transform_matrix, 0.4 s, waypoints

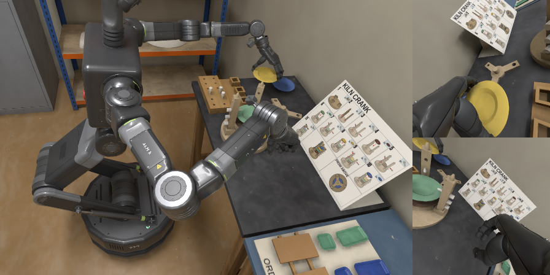R 499 -363 1002, 0 0 -100, 97 26 0, 20, tips 15 29 124, 24 64 126, 6 64 126, -10 41 66, -22 39 59. L 705 162 915, 0 0 -100, -72 69 0, 96, tips 16 19 119, 21 -115 119, 4 -112 122, -13 -108 121, -28 -105 102. Base. Camera 65 -867 1669, 24 64 -73, 96 -24 11
right matrix: -0.257 0.966 -0.002 0.499 0.966 0.257 0.004 -0.363 0.004 -0.001 -1.000 1.002; gripper: 0.020; thumb: 0.015 0.029 0.124; index: 0.024 0.064 0.126; middle: 0.006 0.064 0.126; ring: -0.010 0.041 0.066; little: -0.022 0.039 0.059
left matrix: -0.692 -0.722 0.001 0.705 -0.722 0.692 0.002 0.162 -0.002 0.001 -1.000 0.915; gripper: 0.096; thumb: 0.016 0.019 0.119; index: 0.021 -0.115 0.119; middle: 0.004 -0.112 0.122; ring: -0.013 -0.108 0.121; little: -0.028 -0.105 0.102
base: 0.000 0.000 0.000

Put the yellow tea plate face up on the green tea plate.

right matrix: -0.257 0.966 -0.002 0.499 0.966 0.257 0.004 -0.363 0.004 -0.001 -1.000 1.001; little: -0.021 0.039 0.059
left matrix: -0.653 -0.758 -0.001 0.684 -0.758 0.653 -0.002 0.079 0.002 -0.001 -1.000 1.003; thumb: 0.013 0.012 0.120; index: 0.021 -0.103 0.123; middle: 0.004 -0.107 0.123; ring: -0.013 -0.107 0.121
